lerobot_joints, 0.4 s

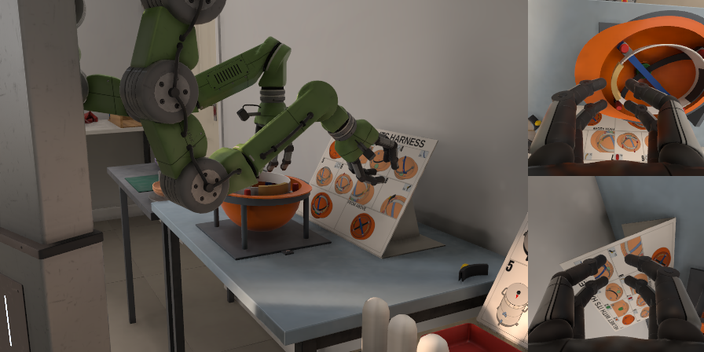R joints 14 -18 26 113 155 84 -1, 546 -316 1033, 74 -19 -64, -47 53 -71, 25, tips 18 -21 146, 18 20 146, -18 20 147, -18 -20 147. L joints -35 0 67 47 117 151 39, 461 -66 1028, -1 0 -100, 38 92 0, 26, tips 18 20 147, 18 -21 147, -18 -21 147, -18 21 146. Torso joints 807. Base. Camera -553 -921 1293, 74 64 -22, 65 -76 -2
{"right_j1.pos": 14.0, "right_j2.pos": -18.0, "right_j3.pos": 25.6, "right_j4.pos": 113.2, "right_j5.pos": 155.4, "right_j6.pos": 83.7, "right_j7.pos": -0.7, "right_grip.pos": 20, "right_thumb_x.pos": 18.4, "right_thumb_y.pos": -20.5, "right_thumb_z.pos": 146.4, "right_index_x.pos": 18.4, "right_index_y.pos": 20.3, "right_index_z.pos": 146.4, "right_middle_x.pos": -18.4, "right_middle_y.pos": 20.2, "right_middle_z.pos": 146.6, "right_ring_x.pos": -18.4, "right_ring_y.pos": -20.1, "right_ring_z.pos": 146.6, "left_j1.pos": -34.6, "left_j2.pos": 0.2, "left_j3.pos": 66.5, "left_j4.pos": 46.8, "left_j5.pos": 117.3, "left_j6.pos": 151.2, "left_j7.pos": 39.2, "left_grip.pos": 20, "left_thumb_x.pos": 18.4, "left_thumb_y.pos": 20.1, "left_thumb_z.pos": 146.6, "left_index_x.pos": 18.4, "left_index_y.pos": -21.5, "left_index_z.pos": 146.7, "left_middle_x.pos": -18.4, "left_middle_y.pos": -21.0, "left_middle_z.pos": 146.8, "left_ring_x.pos": -18.4, "left_ring_y.pos": 20.7, "left_ring_z.pos": 146.2, "t1.pos": 806.5, "forward.pos": 0.0, "left.pos": 0.0, "turn_left.pos": 0.0}

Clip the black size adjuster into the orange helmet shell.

{"right_j1.pos": 13.5, "right_j2.pos": -17.4, "right_j3.pos": 25.5, "right_j4.pos": 112.4, "right_j5.pos": 154.9, "right_j6.pos": 83.7, "right_j7.pos": -0.3, "right_grip.pos": 20, "right_thumb_x.pos": 18.4, "right_thumb_y.pos": -21.0, "right_thumb_z.pos": 146.4, "right_index_x.pos": 18.4, "right_index_y.pos": 20.2, "right_index_z.pos": 146.5, "right_middle_x.pos": -18.4, "right_middle_y.pos": 20.8, "right_middle_z.pos": 146.6, "right_ring_x.pos": -18.4, "right_ring_y.pos": -20.0, "right_ring_z.pos": 146.6, "left_j1.pos": -34.1, "left_j2.pos": 1.1, "left_j3.pos": 65.5, "left_j4.pos": 46.5, "left_j5.pos": 117.9, "left_j6.pos": 150.8, "left_j7.pos": 39.2, "left_grip.pos": 20, "left_thumb_x.pos": 18.4, "left_thumb_y.pos": 20.1, "left_thumb_z.pos": 146.6, "left_index_x.pos": 18.4, "left_index_y.pos": -20.6, "left_index_z.pos": 146.7, "left_middle_x.pos": -18.4, "left_middle_y.pos": -21.4, "left_middle_z.pos": 146.7, "left_ring_x.pos": -18.4, "left_ring_y.pos": 20.8, "left_ring_z.pos": 146.1, "t1.pos": 806.6, "forward.pos": 12.2, "left.pos": 3.7, "turn_left.pos": 0.0}
